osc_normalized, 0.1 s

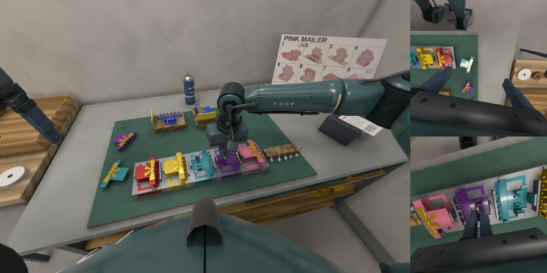R 426 -64 902, 0 0 -100, -23 97 0, 7. L 309 342 1105, 0 0 -100, 0 100 0, 110. Base. Head 0 46. Camera 110 0 1308, 70 0 -72, 0 -100 0

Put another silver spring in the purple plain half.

[0.000, -0.001, -0.004, 0.000, 0.000, 0.000, 1.00, 0.000, 0.000, 0.000, 0.000, 0.000, 0.000, -1.00, 0.000, 0.000, 0.000, 0.000, 0.000]
